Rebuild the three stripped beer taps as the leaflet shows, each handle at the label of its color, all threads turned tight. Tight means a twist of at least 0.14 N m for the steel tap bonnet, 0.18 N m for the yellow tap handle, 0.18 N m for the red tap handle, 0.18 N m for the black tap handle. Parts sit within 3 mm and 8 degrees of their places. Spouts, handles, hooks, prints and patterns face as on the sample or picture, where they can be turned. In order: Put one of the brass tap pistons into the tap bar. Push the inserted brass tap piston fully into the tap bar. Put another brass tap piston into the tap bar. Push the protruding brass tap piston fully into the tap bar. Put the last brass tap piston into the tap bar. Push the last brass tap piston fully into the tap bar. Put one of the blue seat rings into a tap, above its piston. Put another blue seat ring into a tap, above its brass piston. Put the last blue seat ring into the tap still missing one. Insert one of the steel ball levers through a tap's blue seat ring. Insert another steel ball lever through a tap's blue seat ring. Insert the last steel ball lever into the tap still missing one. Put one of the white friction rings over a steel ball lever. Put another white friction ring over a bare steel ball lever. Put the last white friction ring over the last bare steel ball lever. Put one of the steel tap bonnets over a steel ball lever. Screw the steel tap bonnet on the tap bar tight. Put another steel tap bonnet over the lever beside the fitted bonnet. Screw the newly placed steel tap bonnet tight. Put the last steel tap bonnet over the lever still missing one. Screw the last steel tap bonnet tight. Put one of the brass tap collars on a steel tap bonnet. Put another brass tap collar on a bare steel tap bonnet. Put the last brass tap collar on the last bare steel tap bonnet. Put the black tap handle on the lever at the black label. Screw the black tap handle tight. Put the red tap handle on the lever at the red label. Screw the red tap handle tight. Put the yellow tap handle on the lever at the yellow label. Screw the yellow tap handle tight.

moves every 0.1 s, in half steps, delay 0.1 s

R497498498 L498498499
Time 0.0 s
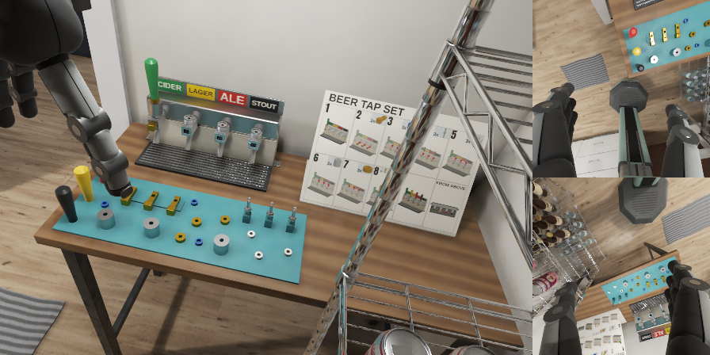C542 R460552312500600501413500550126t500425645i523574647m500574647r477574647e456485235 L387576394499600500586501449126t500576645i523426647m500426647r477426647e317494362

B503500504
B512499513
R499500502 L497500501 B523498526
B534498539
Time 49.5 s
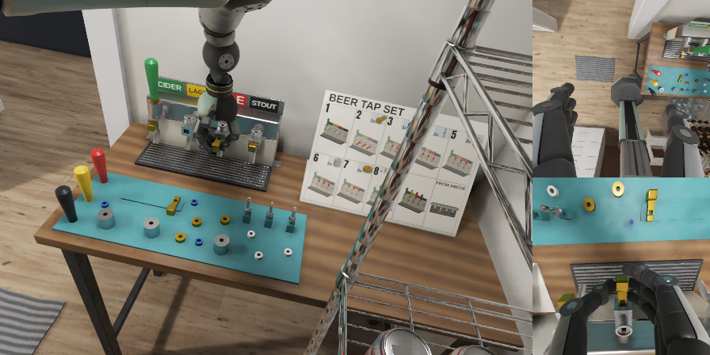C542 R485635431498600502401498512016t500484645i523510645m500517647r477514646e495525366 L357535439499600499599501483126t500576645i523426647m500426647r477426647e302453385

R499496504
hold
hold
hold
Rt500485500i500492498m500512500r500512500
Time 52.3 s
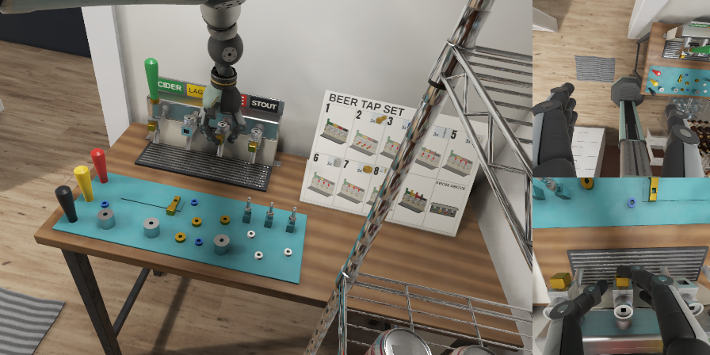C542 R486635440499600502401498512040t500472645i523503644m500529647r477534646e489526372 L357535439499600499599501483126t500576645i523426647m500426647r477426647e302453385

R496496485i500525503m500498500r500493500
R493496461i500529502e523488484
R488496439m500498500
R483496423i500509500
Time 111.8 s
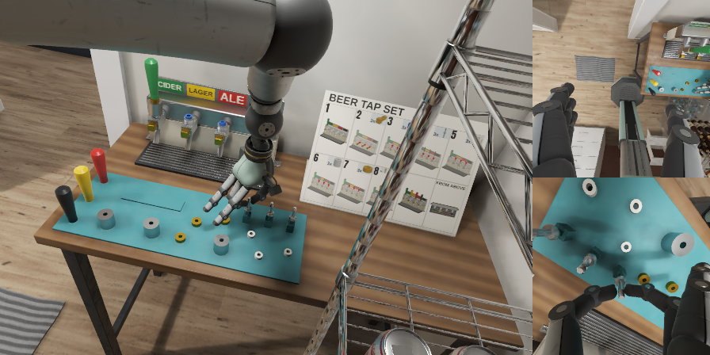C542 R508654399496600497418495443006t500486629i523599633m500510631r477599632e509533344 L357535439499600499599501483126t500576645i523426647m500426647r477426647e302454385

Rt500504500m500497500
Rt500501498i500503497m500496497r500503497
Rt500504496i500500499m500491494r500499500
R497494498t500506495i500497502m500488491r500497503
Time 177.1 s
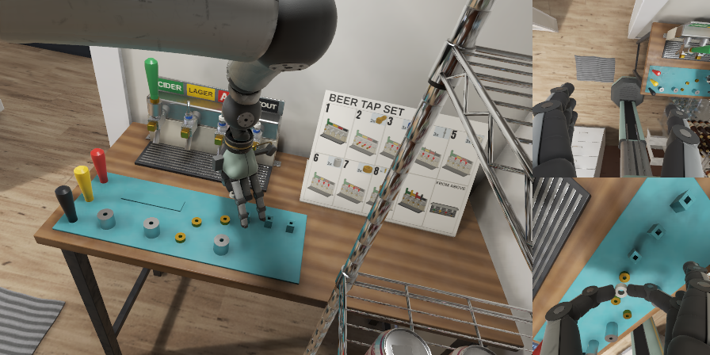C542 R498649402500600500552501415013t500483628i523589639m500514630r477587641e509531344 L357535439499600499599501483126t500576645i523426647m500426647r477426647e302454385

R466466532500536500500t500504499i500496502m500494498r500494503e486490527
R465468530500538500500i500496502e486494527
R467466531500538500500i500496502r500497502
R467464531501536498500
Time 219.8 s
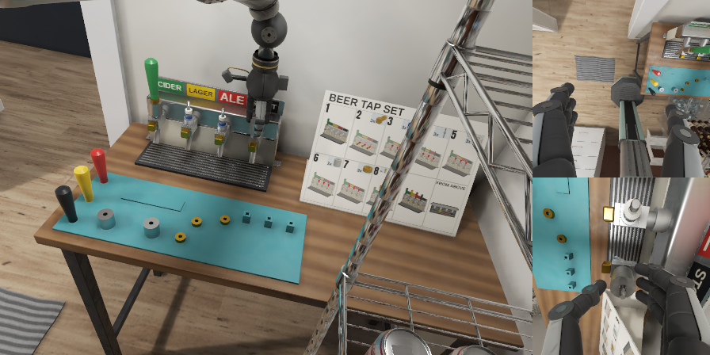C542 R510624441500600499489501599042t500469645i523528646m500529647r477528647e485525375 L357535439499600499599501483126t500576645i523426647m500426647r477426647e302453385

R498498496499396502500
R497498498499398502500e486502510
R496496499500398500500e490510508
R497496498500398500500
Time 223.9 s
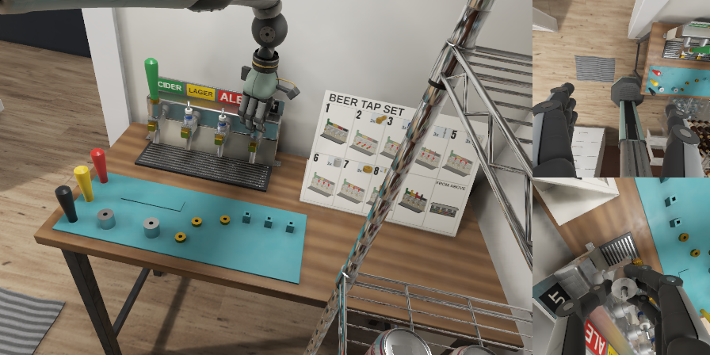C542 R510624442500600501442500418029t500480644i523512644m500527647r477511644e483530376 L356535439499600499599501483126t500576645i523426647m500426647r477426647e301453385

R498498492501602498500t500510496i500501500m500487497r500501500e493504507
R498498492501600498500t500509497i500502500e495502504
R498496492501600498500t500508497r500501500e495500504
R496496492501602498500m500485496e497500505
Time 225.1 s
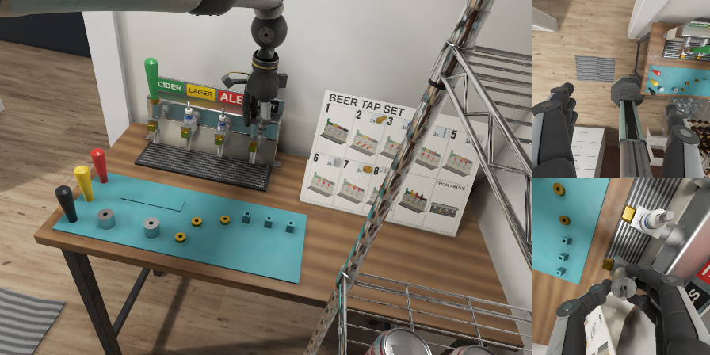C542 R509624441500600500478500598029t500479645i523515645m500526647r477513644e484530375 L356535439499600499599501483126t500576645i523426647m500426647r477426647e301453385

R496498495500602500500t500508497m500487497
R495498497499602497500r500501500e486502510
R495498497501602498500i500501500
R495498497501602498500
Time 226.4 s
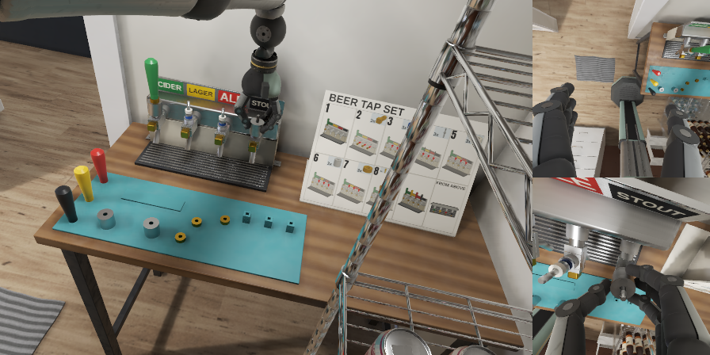C542 R509624441499600499598501517029t500478645i523515645m500525647r477514645e481533377 L357535439499600499599501483126t500576645i523426647m500426647r477426647e302453385

R497498493501494498500i500501500r500501500
R497498493500488500500i500502500m500501500r500502500e496496502
R499498494500474500500t500499500m500501500
R498496496500458500500t500498500i500504500m500503500r500504500
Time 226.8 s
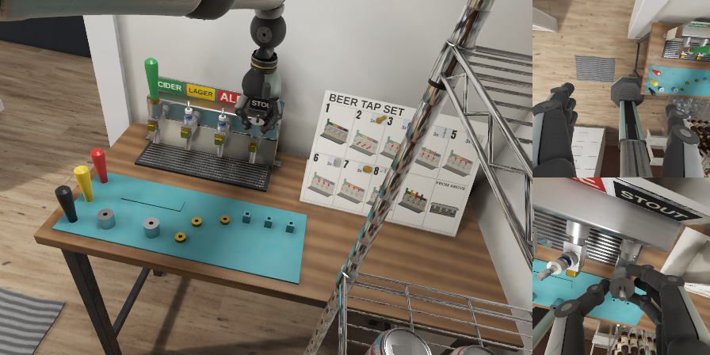C542 R509625441500600499597501525033t500476645i523516645m500526647r477515645e482532376 L357535439499600499599501483126t500576645i523426647m500426647r477426647e302453385

R497496493500432500500t500494500i500509501m500506500r500510501
R497496493500408500500t500493499i500510501m500505499r500511501
R498498492499400502500i500508501m500502499r500509501
R497498493499398502500t500498500i500505501m500499500
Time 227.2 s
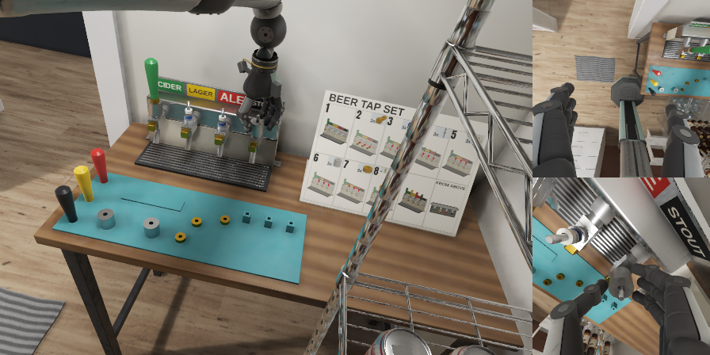C542 R509625441500600499569500572043t500470645i523524646m500531647r477524646e483530376 L357535439499600499599501483126t500576645i523426647m500426647r477426647e301453385

R496496495500396500500m500497500r500503501
R496496495500398500500t500501500e502482501
R499498494499398502500i500501500
R499496494499398502500
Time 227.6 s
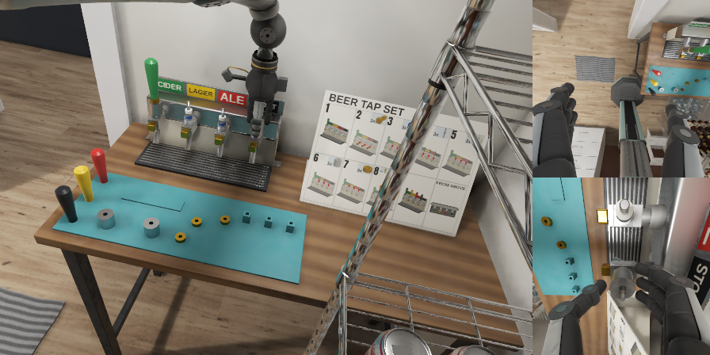C542 R509625441501600499498501600042t500469645i523528647m500529647r477528647e485527375 L357535439499600499599501483126t500576645i523426647m500426647r477426647e301453385

R498496496500398500500
R498496496500398500500
R498498496499396502500e491500506
R498498496499396502500e488506507
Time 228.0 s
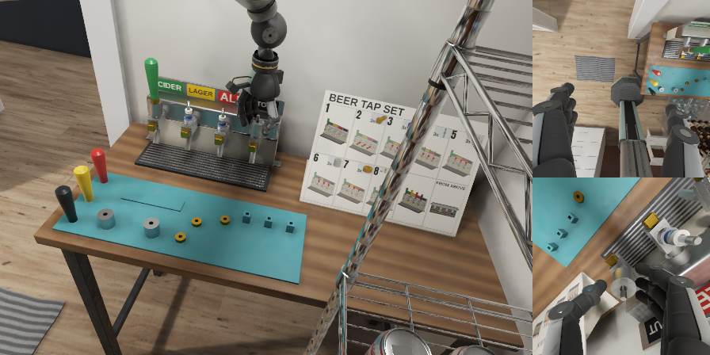C542 R510625441501600499422501563042t500470645i523528647m500529647r477528647e485523375 L357535439499600499599501483126t500576645i523426647m500426647r477426647e302453385

R497496498502398501500e495508504
R498496499502398501500
R498500496500396500500e493506507
R494498498500394500500
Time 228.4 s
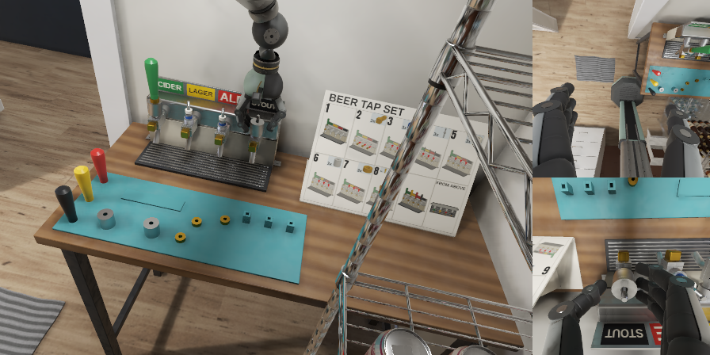C542 R510625442500600501400500490041t500470645i523528647m500529647r477528647e486523375 L357535439499600499599501483126t500576645i523426647m500426647r477426647e301453385

R495496497500396500500e493508507
R496494499500398500500
R496498495500396500500e490512508
R495496497500396500500
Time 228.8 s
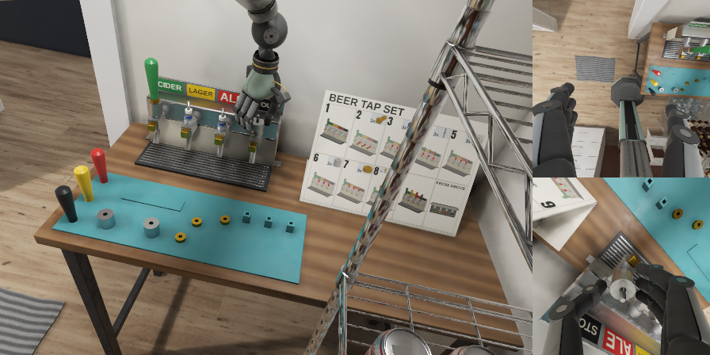C542 R509624442500600501437501423041t500470645i523528647m500529647r477528647e486523375 L357535439499600499599501483126t500576645i523426647m500426647r477426647e301453385

R496498495500398500500e493506507
R495498497500398500500
R496498495500396500500e492510509
R495496497500398500500
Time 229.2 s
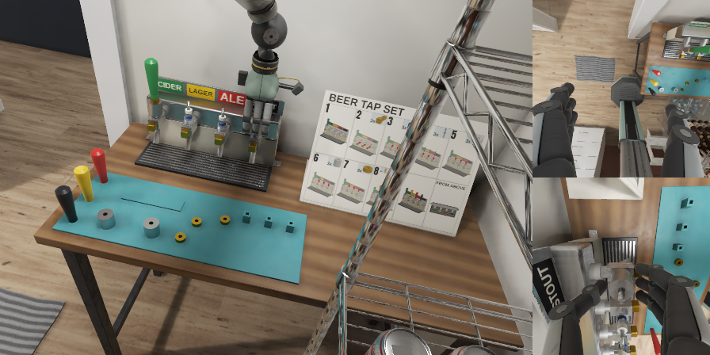C542 R509624442500600501509501400041t500470645i523528647m500529647r477528647e486523375 L357535439499600499599501483126t500576645i523426647m500426647r477426647e301453385

R497498493499400502500e487508508
R496496495499396502500e486508510
R496496495500396500500e491506506
R496496495500404500500
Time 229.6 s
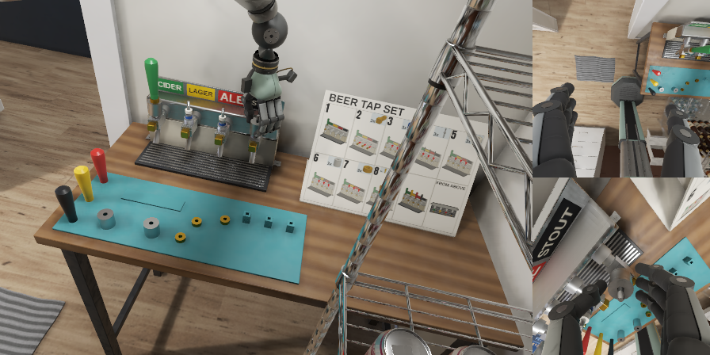C542 R509625442499600500570501428041t500470645i523528647m500529647r477528647e485523375 L357535439499600499599501483126t500576645i523426647m500426647r477426647e301453385

R496498495500440500500
hold
hold
hold
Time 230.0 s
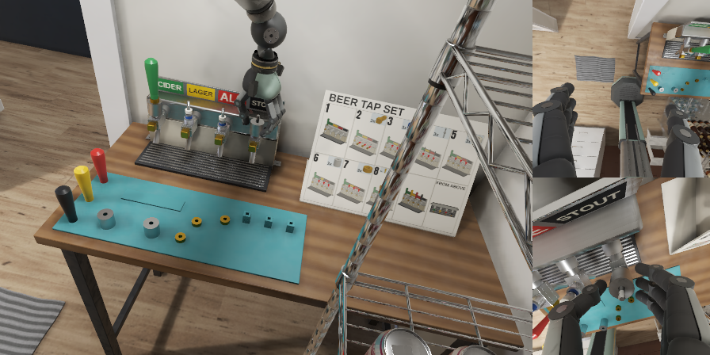C542 R509625442499600500590501457041t500470645i523528647m500529647r477528647e485522375 L357535439499600499599501483126t500576645i523426647m500426647r477426647e301453385

Rt500503500i500496500m500496500r500496500
Rt500507500i500493500m500492500r500493500
R495496497500502500500t500510500i500490500m500490500r500490500
R495496497500504500500t500512500i500489500m500489500r500490500
R495498497500508500500t500507498i500497499m500495498r500497499
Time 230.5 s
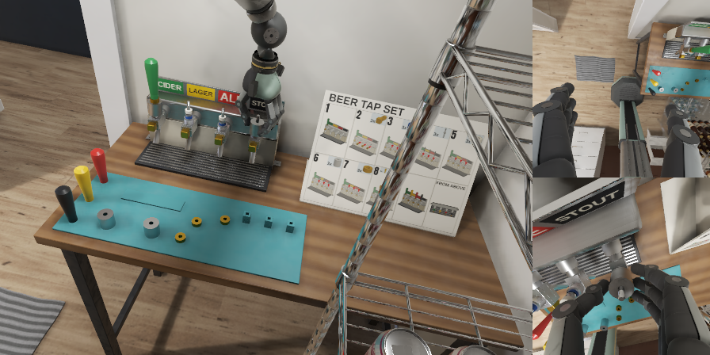C542 R509624442499600500590501456031t500475645i523521647m500524648r477521647e485522375 L357535439499600499599501483126t500576645i523426647m500426647r477426647e301453385

R495498497500514500500t500518492i500494497m500487495r500494497
R497498498500530500500t500529484i500489494m500480491r500489494
R497498501501550498500t500529485m500479492r500489495
R500496500501574498500t500530485i500489496m500473491r500489496
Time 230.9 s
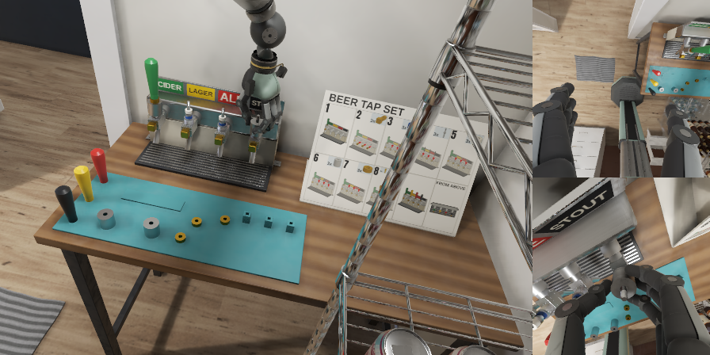C542 R508625442499600500578500437028t500481643i523511643m500527647r477509642e485523376 L356536439499600499599501483126t500576645i523426647m500426647r477426647e301453385

R502494497501594498500t500528486i500492498m500470490r500494499
R504494498501602498500i500493498m500469489
R505494496501604498500r500499500
R503494495503604499500m500468489
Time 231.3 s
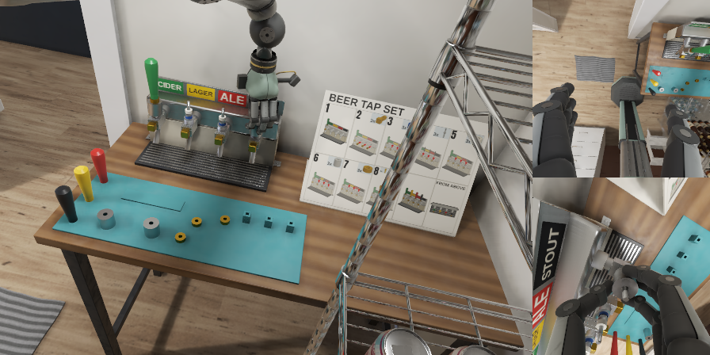C542 R508625443500600500525500403028t500482643i523510643m500527647r477505641e483527377 L357535439499600499599501483126t500576645i523426647m500426647r477426647e301453385

R503494495503602499500
R505494493501604498500
R503494492501604498500e488508507
R501494491501604498500e498500499
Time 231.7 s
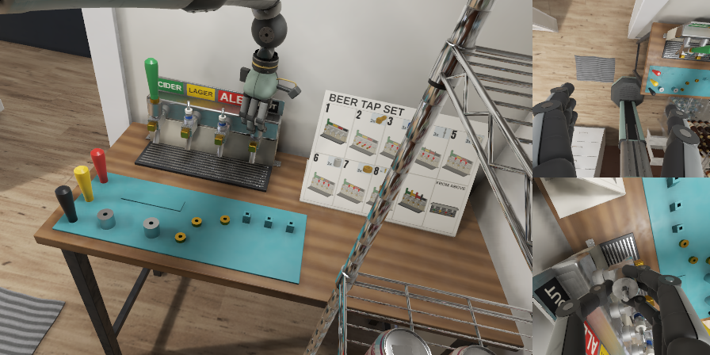C542 R509625443500600500450500413028t500482643i523510643m500527647r477505642e481530378 L357535439499600499599501483126t500576645i523426647m500426647r477426647e301453385

R501494491501602498500e498500499
R501494491501602498500e496502499
R500494490502602497500e498506503
R498494489502604497500e496510502
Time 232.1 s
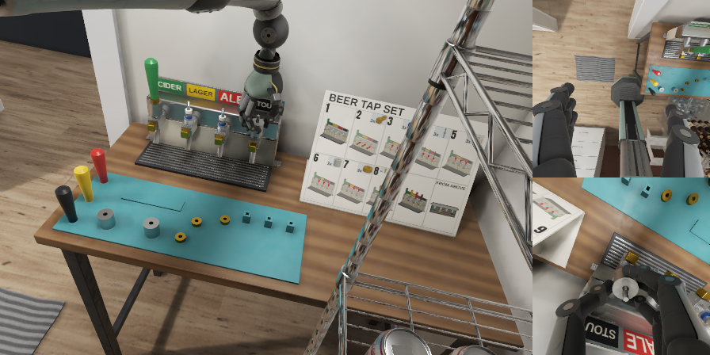C542 R510625442500600500404500471028t500482643i523510643m500528647r477506641e482530377 L357535439499600499599501483126t500576645i523426647m500426647r477426647e301453385

R498494489501604498500e497504501
R497494491501602498500e501498503
R496494492499602497500e496498502
R494496491499602497500e493498503
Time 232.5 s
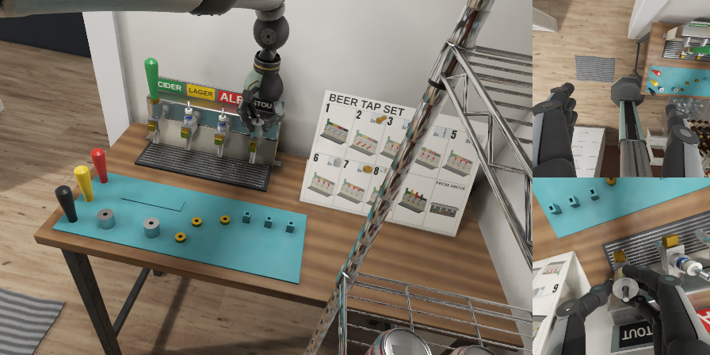C542 R510625441500600500416500555028t500482643i523510643m500528647r477506642e484530376 L357535439499600499599501483126t500576645i523426647m500426647r477426647e301453385

R493494493499602497500e491502503
R493496493499602497500e489502505
R495496494499602497500e488502507
R493496495499604497500t500526487i500495499m500467488r500498499e487502508
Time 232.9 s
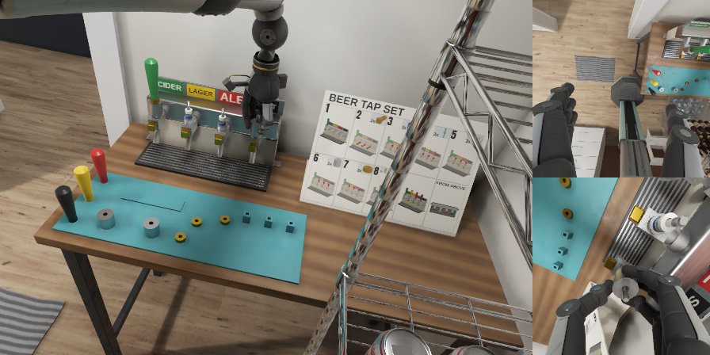C542 R510625440500600500477500597028t500482643i523509643m500528647r477506642e485530375 L357535439499600499599501483126t500576645i523426647m500426647r477426647e302453385

R493496495501604498500t500527487m500465487r500497499e493502507
R494496498501604498500e489504509
R496496499501604498500i500501501r500496499
R497496501501604498500i500505502m500464486e484502513
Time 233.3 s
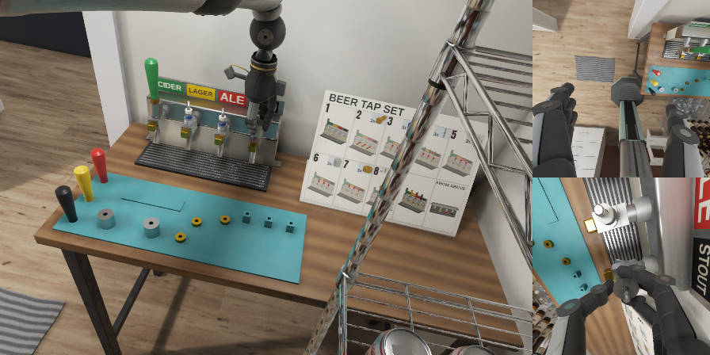C542 R508625440500600500543500590027t500483643i523503642m500528648r477506642e486530374 L356535439499600499599501483126t500576645i523426647m500426647r477426647e301453385

R497496501500606500500t500525487i500507503
R499496502500606500500t500524489i500510504m500470490r500498499e476510517
R500496500500598500500t500523489i500511504m500466487
R501496498500562500500t500522490i500507502m500467487r500499499
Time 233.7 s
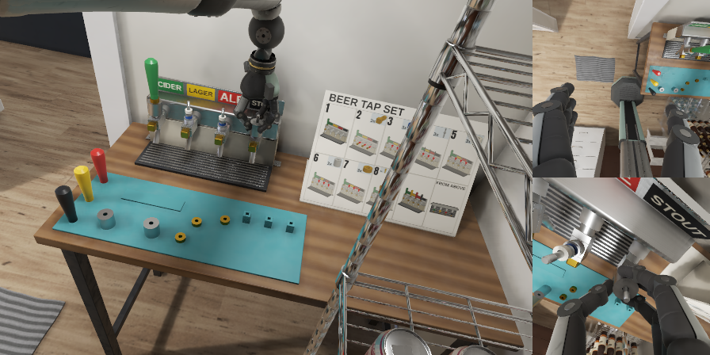C542 R508625441499600500596501529028t500482644i523506643m500528648r477506642e483532376 L356536439499600499599501483126t500576645i523426647m500426647r477426647e302453385

R501498496500526500500t500522490i500505502
Ri500501501m500468488r500496498
R501498496
hold
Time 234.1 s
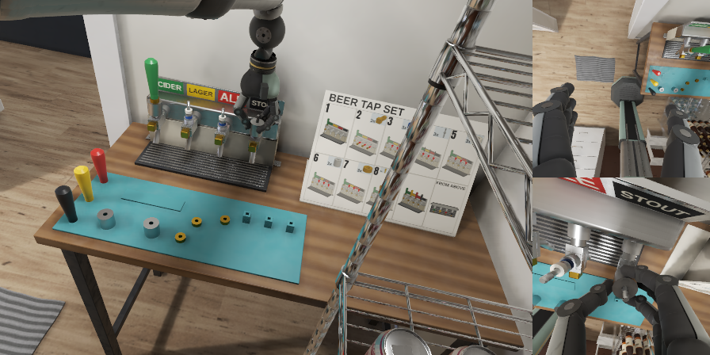C542 R508625441499600500598501518028t500481644i523508644m500527648r477507642e483532376 L356535439499600499599501483126t500576645i523426647m500426647r477426647e302453385

hold
Rt500518492m500476492
Rt500506498i500501500m500491498r500499499
Rt500499500m500501500r500501500
hold
Ri500502501m500501500r500501500
Rt500500499i500503501m500501500r500502501
Rt500498500i500506501m500503500r500504501
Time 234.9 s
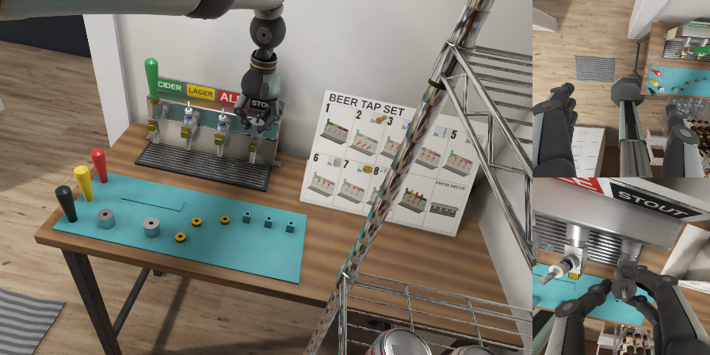C542 R508625441499600500599501517033t500478644i523507643m500529648r477508642e483532376 L356535439499600499599501483126t500576645i523426647m500426647r477426647e302453385

Rt500494500i500515502m500505499r500514502
Rt500490500i500522502m500506499r500522503
Rt500490500i500524502m500503499r500519503
Rt500495500i500511501m500500499r500510502
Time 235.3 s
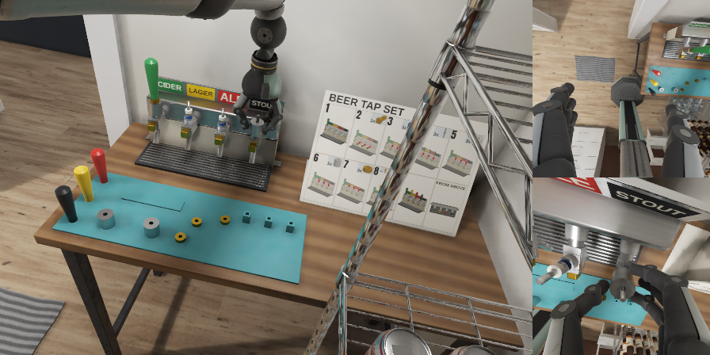C542 R509625441499600500599501517044t500472645i523523646m500534647r477523645e482532376 L357535439499600499599501483126t500576645i523426647m500426647r477426647e302453385

Rt500499500i500502501m500498500
Rm500497499
Rm500497500
Rm500497500
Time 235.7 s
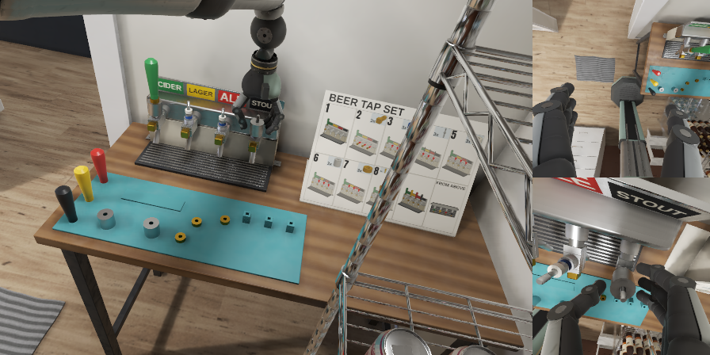C542 R509625441499600500598501517044t500469645i523529647m500531646r477529646e482532376 L357535439499600499599501483126t500576645i523426647m500426647r477426647e301453385

hold
hold
Rm500499500
R495496494
R493496493
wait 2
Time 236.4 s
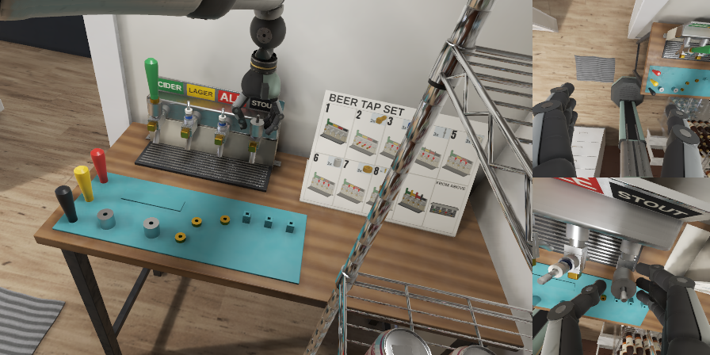C542 R508625441499600500598501517043t500469645i523529647m500529647r477529646e483532376 L357535439499600499599501483126t500576645i523426647m500426647r477426647e301453385

hold
R496470495501484498500t500498500i500502500m500502500r500502500
R496442492501466498500
R495432479500448500500e538452473
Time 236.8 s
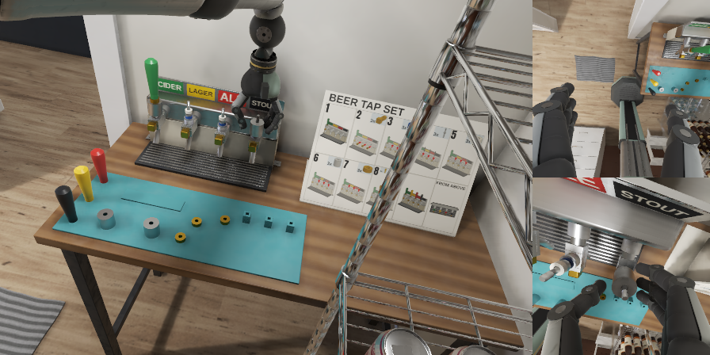C542 R508623441499600500597501522043t500469645i523529647m500530647r477529646e485531375 L357535439499600499599501483126t500576645i523426647m500426647r477426647e301453385

R491440460499430502500e549442463
R484468438499416502500e557450445
R471498422499408502500e557468435
R452524418499408502500
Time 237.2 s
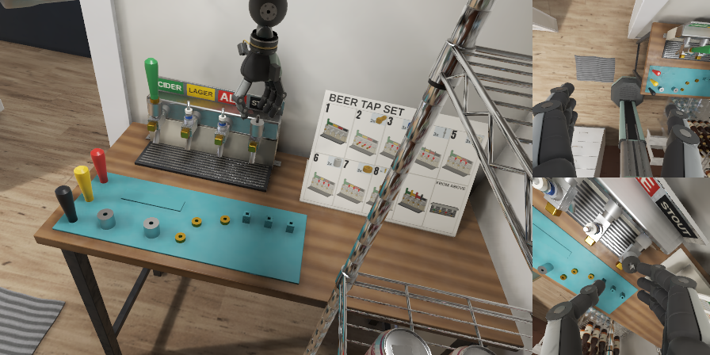C542 R506612432500600500568500573046t500467645i523531647m500531647r477531646e501518359 L357535439499600499599501483126t500576645i523426647m500426647r477426647e301453385

R437538426499412502500
R428548432499416502500
R424552434499418502500
R427550436499422502500e507508486
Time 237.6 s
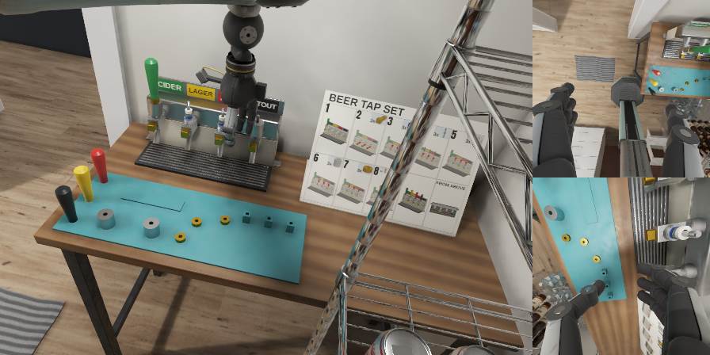C542 R495619418500600500516500599046t500467645i523531647m500531647r477531646e506519351 L357535439499600499599501483126t500576645i523426647m500426647r477426647e302453385

R427550436499422502500
R429550434500422500500
R429552434502422501500
R429550437501424503500
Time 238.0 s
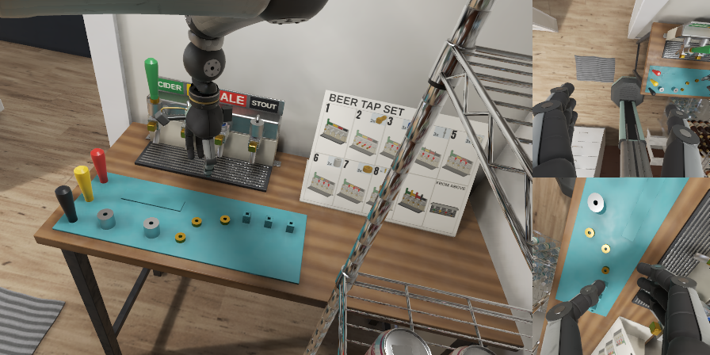C542 R477633403501600500451501587046t500467645i523531647m500531647r477531646e508523348 L357535439499600499599501483126t500576645i523426647m500426647r477426647e302453385

R427550436499422502500e490522515
R430550440500424500500e483522525
R435550443500428500500e483524525
R445548450499442502500e480526525
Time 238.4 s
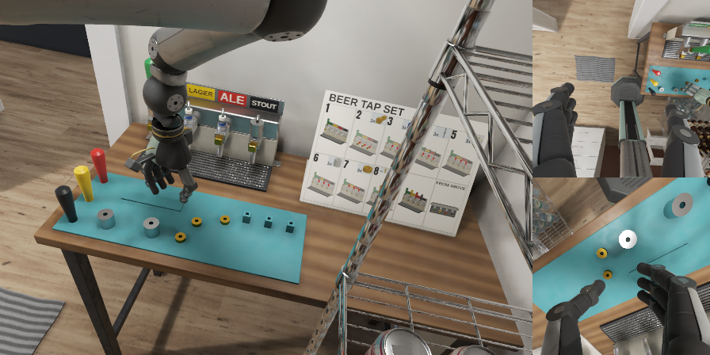C542 R462644390501600500411501546046t500467645i523531647m500531647r477531646e505528352 L357535439499600499599501483126t500576645i523426647m500426647r477426647e302453385

R455544462499454502500e483526522
R474536478502472501500e486532510
R489528488502488501500e496532495
R496514495e500520493
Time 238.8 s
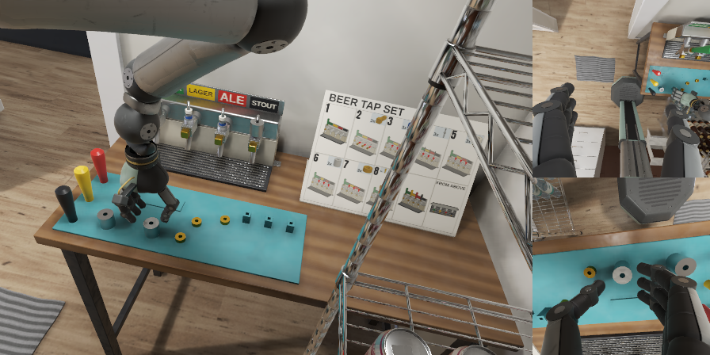C542 R454653383501600500402501519046t500467645i523531647m500531647r477531646e503533354 L356535439499600499599501483126t500576645i523426647m500426647r477426647e302453385

R498504499500500500500e498510499
hold
hold
hold
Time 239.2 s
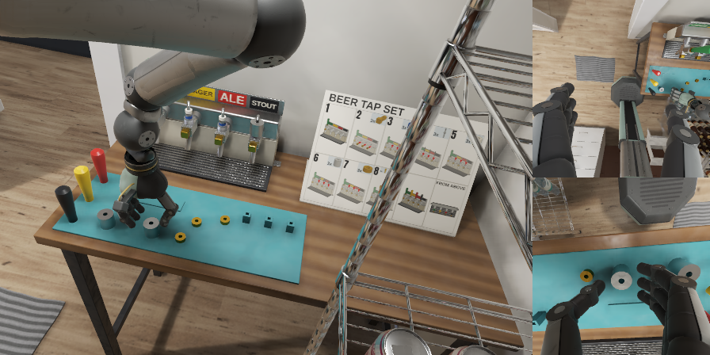C542 R454655383501600500402501518046t500467645i523531647m500531647r477531646e503535353 L357535439499600499599501483126t500576645i523426647m500426647r477426647e302453385

hold
hold
R502498501
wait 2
R500502500
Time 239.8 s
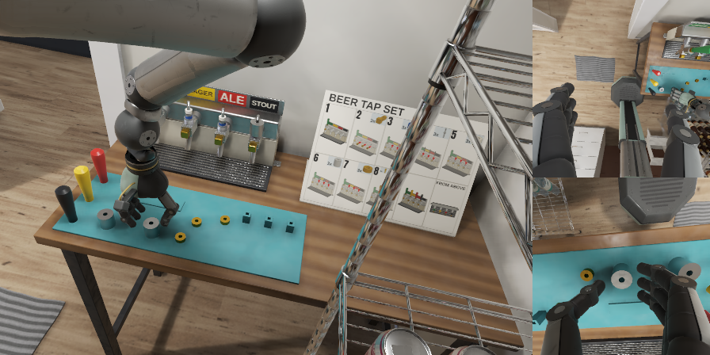C542 R454655383500600500402500518046t500467645i523531647m500531647r477531646e503535353 L357535439499600499599501483126t500576645i523426647m500426647r477426647e302453385

R502514501
R502528501
R501530498
R498522499
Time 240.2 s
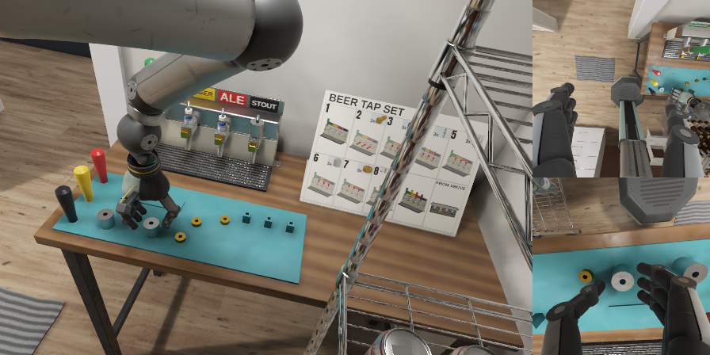C542 R455659384501600500402501518046t500467645i523531647m500531647r477531646e502538354 L357535439499600499599501483126t500576645i523426647m500426647r477426647e302453385

R498510499
R498502499
hold
hold
